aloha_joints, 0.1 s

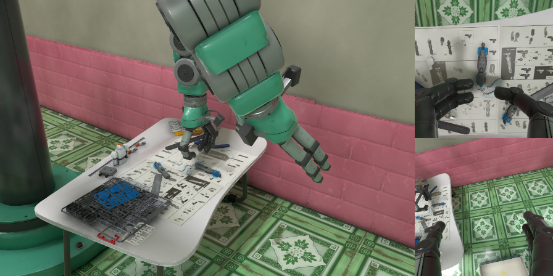R joints 22 31 5 12 49 19 -29, 739 -352 533, 27 58 -77, 83 -54 -11, 126, tips 0 -75 146, 12 74 147, -12 74 147. L joints -26 34 1 17 7 2 78, 545 -8 317, 5 -3 -100, -48 -88 0, 29, tips 0 24 129, 12 -23 131, -12 -23 131. Camera 705 -923 835, -13 88 -45, 99 15 0
[-0.452, 0.587, 0.024, 0.303, 0.118, 0.039, 1.355, 0.23, 0.000, 0.024, 0.129, 0.012, -0.023, 0.131, -0.012, -0.023, 0.131, 0.384, 0.534, 0.080, 0.203, 0.847, 0.338, -0.501, 1.00, 0.000, -0.075, 0.146, 0.012, 0.074, 0.147, -0.012, 0.074, 0.147]

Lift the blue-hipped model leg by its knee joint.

[-0.471, 0.605, 0.037, 0.286, 0.108, 0.045, 1.351, 0.23, 0.000, 0.024, 0.129, 0.012, -0.022, 0.130, -0.012, -0.022, 0.130, 0.384, 0.534, 0.080, 0.203, 0.847, 0.338, -0.501, 1.00, 0.000, -0.075, 0.146, 0.012, 0.074, 0.147, -0.012, 0.074, 0.147]
